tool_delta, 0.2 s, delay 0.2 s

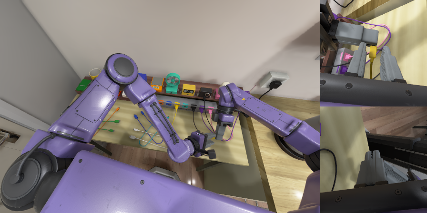R 277 560 189, -9 74 -67, -11 -68 -73, 1. L 238 555 179, 82 44 36, -9 73 -67, 28. Base. Head 16 57. Camera 679, 0 84 54, 100 0 0

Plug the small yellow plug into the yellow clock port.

R500500500500500500499 L500500500499499500472 B500500500
